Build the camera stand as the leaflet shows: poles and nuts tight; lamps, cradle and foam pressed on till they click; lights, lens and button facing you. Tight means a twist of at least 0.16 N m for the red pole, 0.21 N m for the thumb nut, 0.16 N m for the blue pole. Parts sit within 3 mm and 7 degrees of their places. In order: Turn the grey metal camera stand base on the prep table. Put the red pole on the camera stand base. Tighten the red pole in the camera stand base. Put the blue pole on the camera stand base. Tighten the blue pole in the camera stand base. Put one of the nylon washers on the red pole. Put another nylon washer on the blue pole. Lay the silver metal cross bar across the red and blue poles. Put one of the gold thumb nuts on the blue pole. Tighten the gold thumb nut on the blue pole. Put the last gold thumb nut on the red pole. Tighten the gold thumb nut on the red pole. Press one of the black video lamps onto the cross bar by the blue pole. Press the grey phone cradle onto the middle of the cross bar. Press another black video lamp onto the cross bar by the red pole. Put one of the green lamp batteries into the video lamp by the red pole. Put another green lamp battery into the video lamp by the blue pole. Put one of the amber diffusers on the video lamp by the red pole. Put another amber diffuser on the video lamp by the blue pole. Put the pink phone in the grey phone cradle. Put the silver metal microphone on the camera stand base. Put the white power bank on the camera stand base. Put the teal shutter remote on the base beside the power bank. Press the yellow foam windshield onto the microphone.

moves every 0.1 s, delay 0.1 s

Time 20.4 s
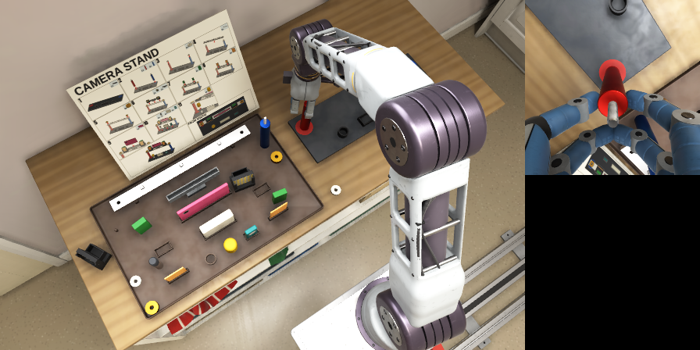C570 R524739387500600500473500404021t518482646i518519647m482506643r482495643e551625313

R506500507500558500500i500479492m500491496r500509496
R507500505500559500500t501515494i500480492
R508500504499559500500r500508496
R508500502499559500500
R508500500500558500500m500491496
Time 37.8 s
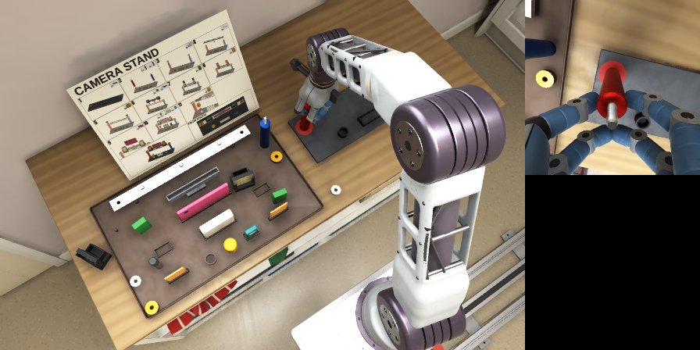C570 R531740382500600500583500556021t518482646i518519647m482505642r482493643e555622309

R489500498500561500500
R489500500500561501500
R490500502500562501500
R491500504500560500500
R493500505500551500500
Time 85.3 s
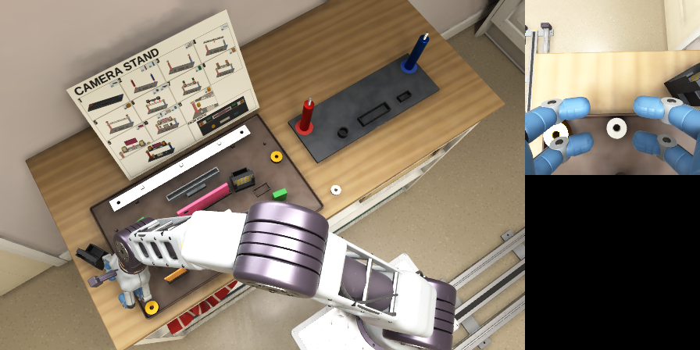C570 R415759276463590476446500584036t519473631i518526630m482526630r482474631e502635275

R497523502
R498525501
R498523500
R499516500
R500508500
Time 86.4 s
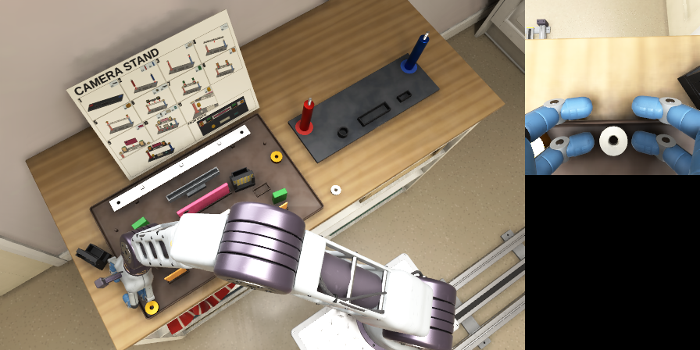C570 R414770277463590476446500584028t519478631i518522630m482523630r482477630e496642276

Rt500499500i500499500m500499500r500501500
R500501500t500499498i500497498m500497498r500503498
Rt500500498i500496497m500494497r500506497
Rt500503498i500494497m500493497r500507497
Rt500505499i500494498m500492497r500508497
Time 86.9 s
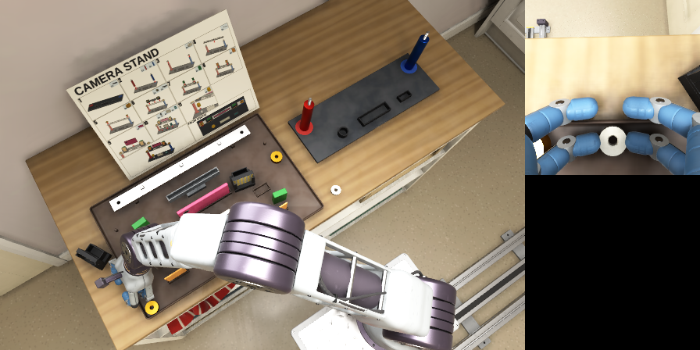C570 R414771277463590476446500584017t519482629i518515628m482519629r482481629e496642276

hold
hold
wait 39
R500499500
R500491501
R502481502
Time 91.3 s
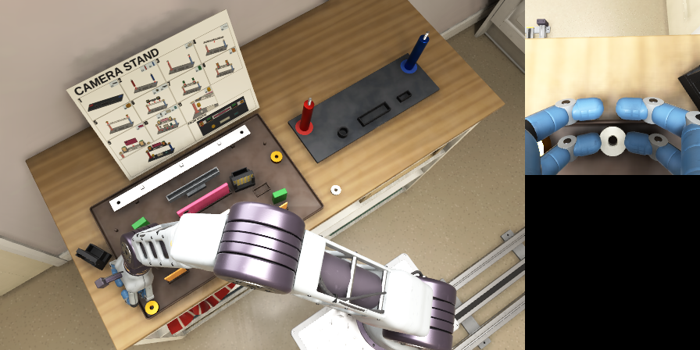C570 R414770277463590476446500584010t519485628i518511627m482518629r482481629e497641276

R507467507
R513458513
R522450521
R530450528
R539458537
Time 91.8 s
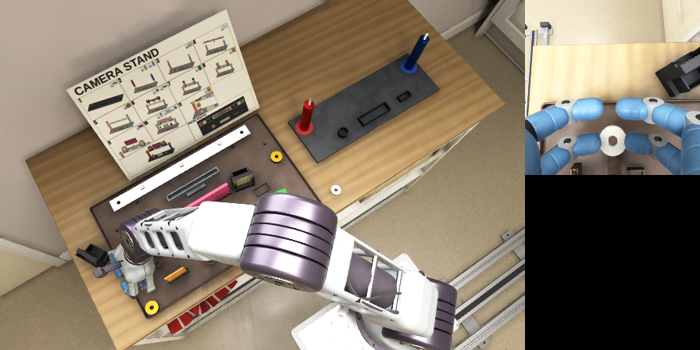C570 R421751283463590476446500584010t519485628i518511627m482518629r482481629e512628277

R545472544
R549481548
R550484549
R551486549
R551487549
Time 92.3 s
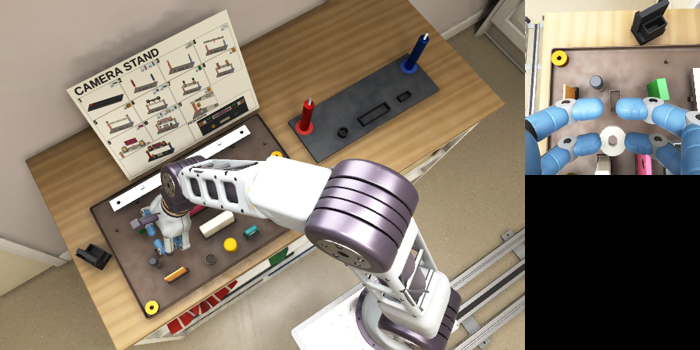C570 R445737306463590476446500584010t519485628i518511627m482518629r482481629e531619284

R551487549
R551487549
R551488550
R551489550500501500500
R551490550
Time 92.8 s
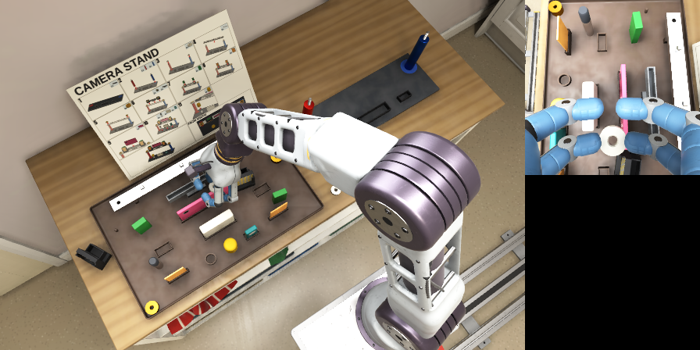C570 R471730331463590476446500584010t519485628i518511627m482518629r482481629e545616291

R551490550
R551490550
R551491550
R551491550
R551492550
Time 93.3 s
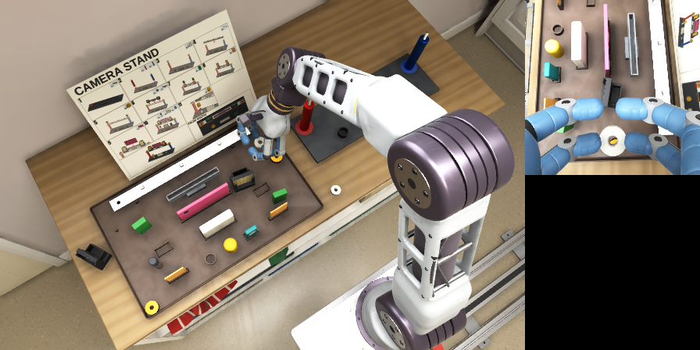C570 R498725356462589476447500585010t519485628i518511627m482518629r482481629e555618300

R551493550
R550495550
R545497544
R538500537
R524506524
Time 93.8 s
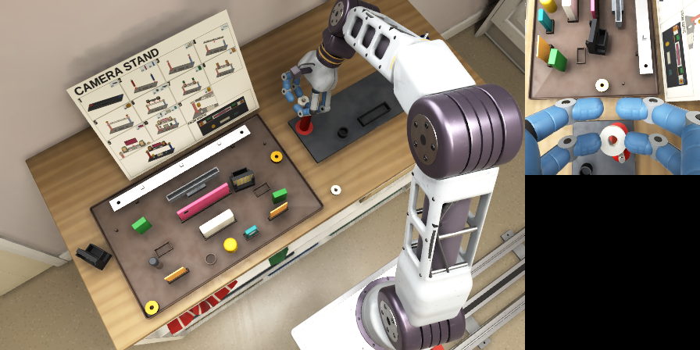C570 R523722380462590476447500585010t519485628i518511627m482518629r482481629e562624314

R513512513
R505509504
R501504502
hold
hold
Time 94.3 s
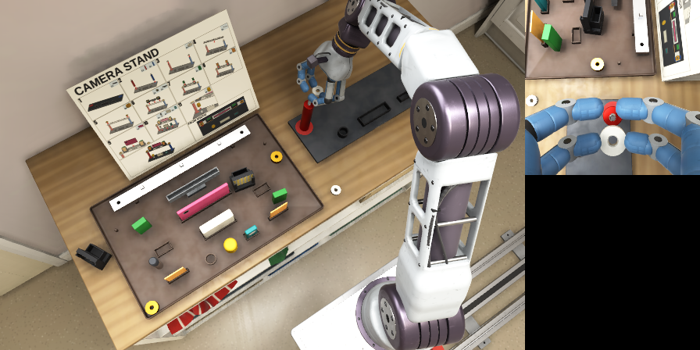C570 R528725386463590476447500585010t519485628i518511627m482518629r482481629e563626317

R500500499
hold
hold
hold
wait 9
R493501495
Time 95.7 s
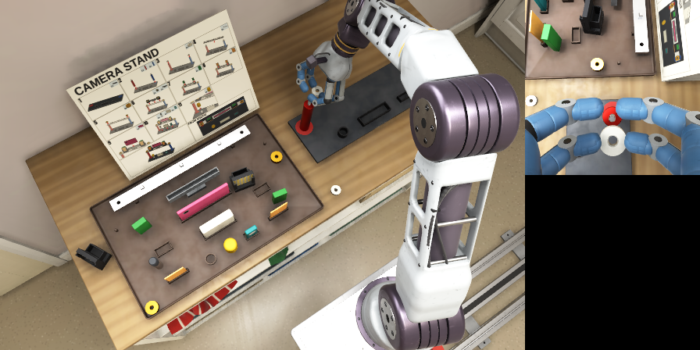C570 R528725385463590476447500585010t519485628i518511627m482518629r482481629e563626317

R486502490500500501500
R488501491
hold
hold
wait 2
R500501500
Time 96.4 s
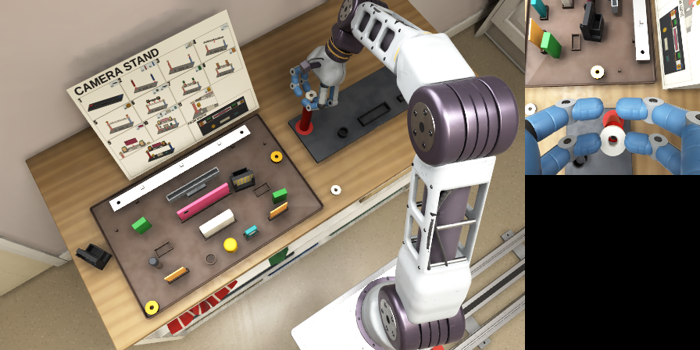C570 R524726383462589476447500585010t519485628i518511627m482518629r482481629e562625315

R500503500
R500505500
R500506500
R500506500
R500506500
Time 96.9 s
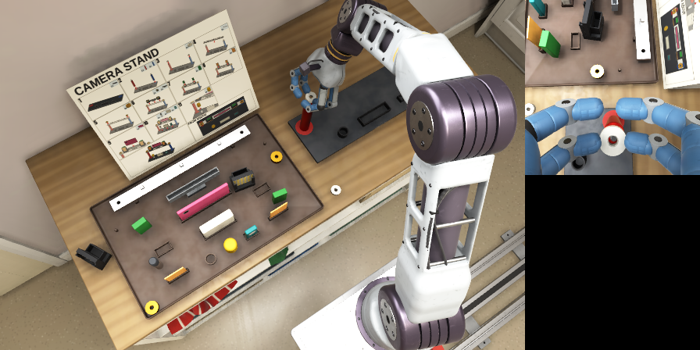C570 R524728383462589476447500585010t519485628i518511627m482518629r482481629e562626316

R500506500
R500506500
R500506500
R500506500
R500506500
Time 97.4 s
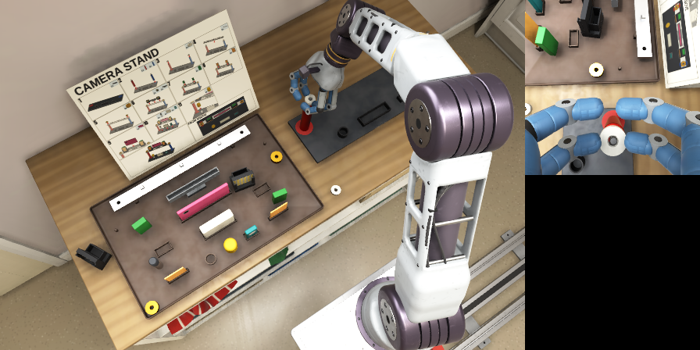C570 R524731383462589476447500585010t519485628i518511627m482518629r482481629e562626318

R500505500
R500505500
R500506500
R500506500
R500505500
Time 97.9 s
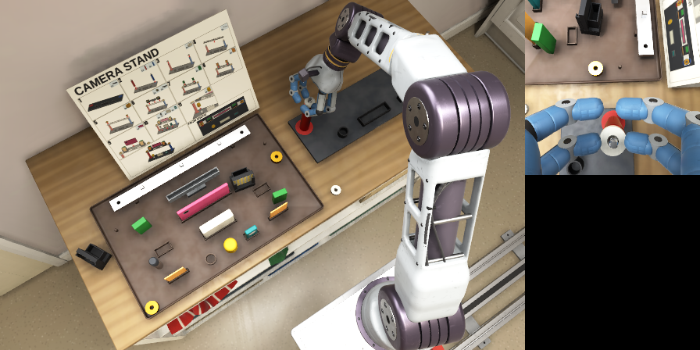C570 R524734383462589476447500585010t519485628i518511627m482518629r482481629e561627319

R500504500
hold
hold
R500500500
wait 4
Rt500498500i500502501m500495498r500505498
Rt500494501i500508502m500501500r500499500
Rt500490502i500513503m500506501r500494501
